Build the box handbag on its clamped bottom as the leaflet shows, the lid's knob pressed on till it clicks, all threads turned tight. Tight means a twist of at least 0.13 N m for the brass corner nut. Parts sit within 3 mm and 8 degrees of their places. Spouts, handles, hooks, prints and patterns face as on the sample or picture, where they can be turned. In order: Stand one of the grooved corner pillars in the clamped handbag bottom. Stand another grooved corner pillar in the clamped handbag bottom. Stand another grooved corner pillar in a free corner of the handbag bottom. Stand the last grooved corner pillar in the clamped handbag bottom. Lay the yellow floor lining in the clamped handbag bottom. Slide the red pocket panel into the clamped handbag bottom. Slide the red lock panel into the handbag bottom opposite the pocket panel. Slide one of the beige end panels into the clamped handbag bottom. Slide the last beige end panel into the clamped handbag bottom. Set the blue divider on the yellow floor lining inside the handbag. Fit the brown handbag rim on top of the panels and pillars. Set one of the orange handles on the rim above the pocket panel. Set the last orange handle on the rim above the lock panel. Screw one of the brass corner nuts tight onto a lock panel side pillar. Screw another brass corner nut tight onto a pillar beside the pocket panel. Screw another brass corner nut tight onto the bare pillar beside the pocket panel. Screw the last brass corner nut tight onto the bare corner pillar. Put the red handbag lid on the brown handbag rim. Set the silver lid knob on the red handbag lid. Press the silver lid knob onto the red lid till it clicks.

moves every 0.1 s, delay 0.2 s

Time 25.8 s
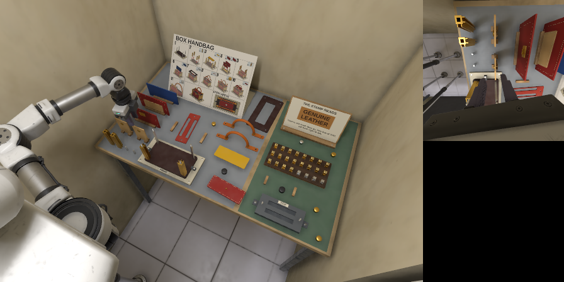C557 R407713420500600499525501597031e350646351

B534479499
B545472500
B549470500
B546473501
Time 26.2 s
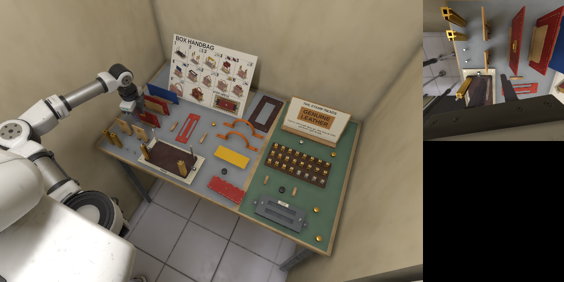C557 R419713427500600499525500597031e362646358

B537479501
B523487500
hold
hold
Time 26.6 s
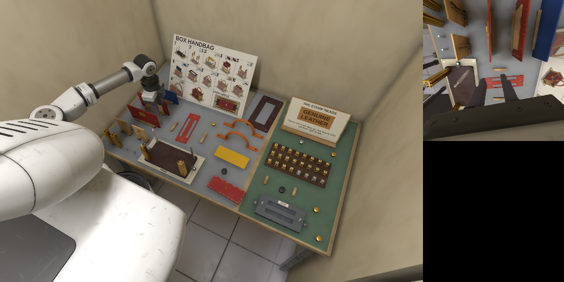C557 R434713437500600499525501597031e375646367

hold
hold
hold
hold
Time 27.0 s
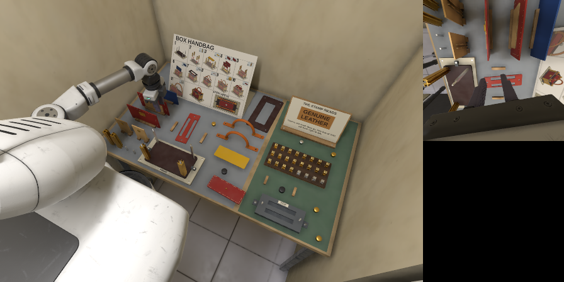C557 R434712437500600499525500597031e377646368

hold
hold
hold
hold
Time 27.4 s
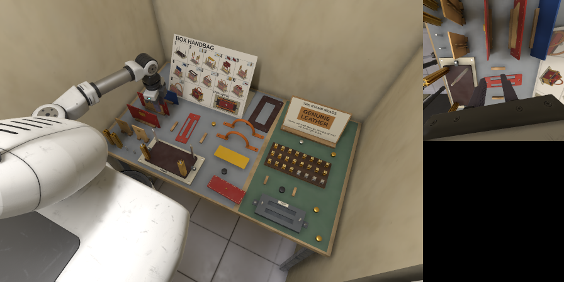C557 R434713437500600499525501597031e377646368

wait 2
R495501498500507500506
R490501497500516500500
R482502494500528500500
R476503492500537500500
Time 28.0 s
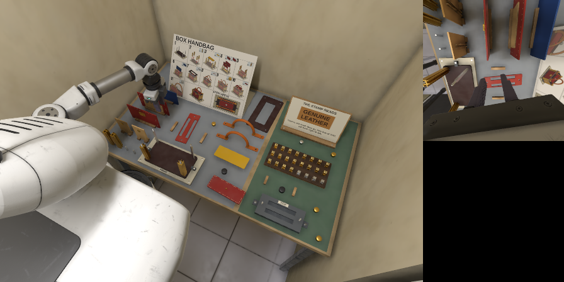C557 R433713437500600499531501595031e376646367

R472504490500542500500
R471504490501545500500
R471505490501546500500
R470504490500546501500
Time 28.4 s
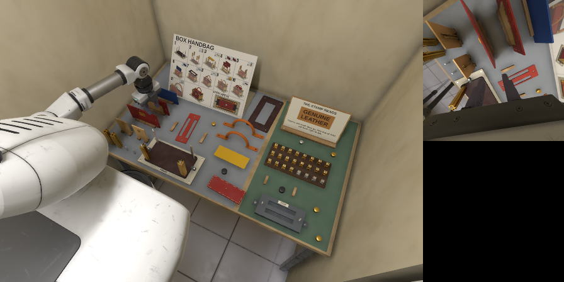C557 R423714433500600499574500567037e370649360

R470504490500546501500
R470504490500547500500
R470504490500547500500
R470504490500546500500
